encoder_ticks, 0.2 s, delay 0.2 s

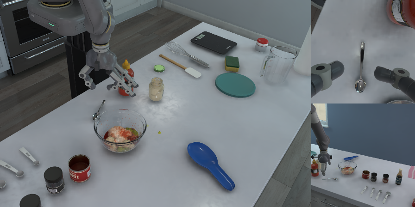R joints -52 32 22 123 -32 34 -36, 200 417 81, 0 0 -100, -49 87 0, 44, tips 0 -41 167, 30 125 157, 0 26 160, -30 125 157. Torso joints 908. Camera 907 1151 831, -64 -44 -63, -60 79 7
1461,2408,2302,3451,1680,2432,1639,44,0,-41,167,30,125,157,0,26,160,-30,125,157,908

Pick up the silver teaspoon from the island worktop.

1448,2432,2286,3446,1671,2409,1658,27,0,-28,158,30,125,157,0,22,160,-30,125,157,908
